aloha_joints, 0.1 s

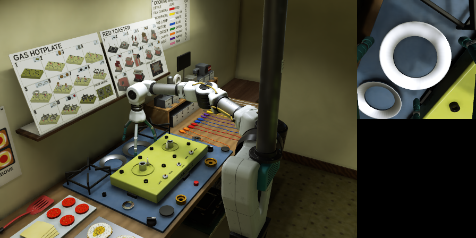R joints 96 35 -107 39 -77 80 2, 735 -351 51, 4 0 -100, -100 -1 -4, 175, tips 0 -97 199, 83 48 200, -83 48 200. Torso joints 342. Base. Camera -216 776 914, 48 -76 -44, -85 -53 -1
[1.681, 0.612, -1.873, 0.682, -1.336, 1.399, 0.041, 1.00, 0.000, -0.097, 0.199, 0.083, 0.048, 0.200, -0.083, 0.048, 0.200, 0.342, 0.000, 0.000, 0.000]

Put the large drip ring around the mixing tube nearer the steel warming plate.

[1.666, 0.616, -1.873, 0.687, -1.338, 1.384, 0.042, 1.00, 0.000, -0.097, 0.199, 0.083, 0.048, 0.200, -0.082, 0.047, 0.200, 0.342, 0.000, 0.000, 0.000]
